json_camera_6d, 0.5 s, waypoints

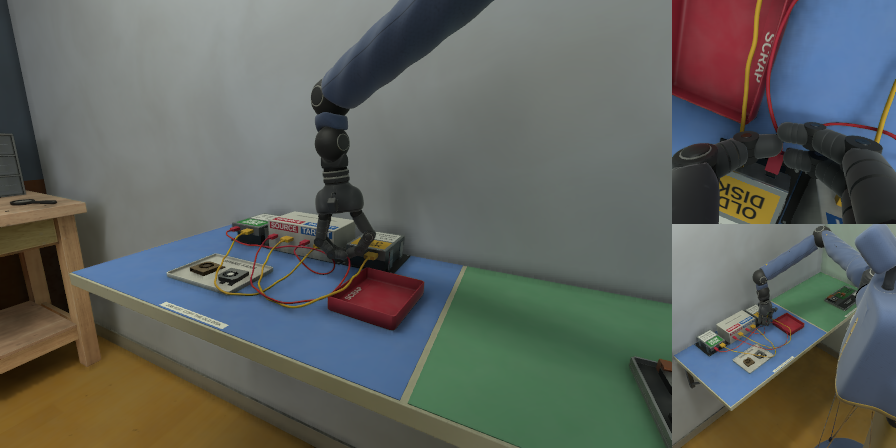R 23 78 802, 12 97 23, -96 6 26, 0, tips 0 -13 159, 15 3 160, -15 10 161. Base. Camera 332, 2 -97 -26
{"arm": {"position": [0.023, 0.078, 0.802], "rotation": [-0.241, 0.252, -0.937, -0.963, 0.058, 0.263], "gripper": 0.000, "thumb": [0.000, -0.013, 0.159], "index": [0.015, 0.003, 0.160], "middle": [-0.015, 0.010, 0.161]}, "base": [0.000, 0.000, 0.000]}

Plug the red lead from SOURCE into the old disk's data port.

{"arm": {"position": [0.025, 0.079, 0.806], "rotation": [-0.241, 0.252, -0.937, -0.963, 0.058, 0.264], "gripper": 0.000, "thumb": [0.000, -0.008, 0.156], "index": [0.015, 0.000, 0.158], "middle": [-0.015, 0.005, 0.158]}, "base": [0.000, 0.000, 0.000]}
